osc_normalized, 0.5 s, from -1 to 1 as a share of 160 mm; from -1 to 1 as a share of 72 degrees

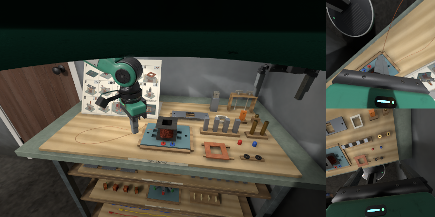R 523 -285 254, 0 0 -100, 0 -100 0, 110. L 424 159 118, 1 1 -100, 71 71 1, 0. Base. Camera 37 -23 448, 85 18 -50, 20 -98 0

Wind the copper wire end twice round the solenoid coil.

[-0.002, -0.002, 0.001, 0.000, 0.000, 0.000, -1.00, 0.043, -0.497, 0.305, -0.003, -0.002, 0.521, 1.00, 0.000, 0.000, 0.000]
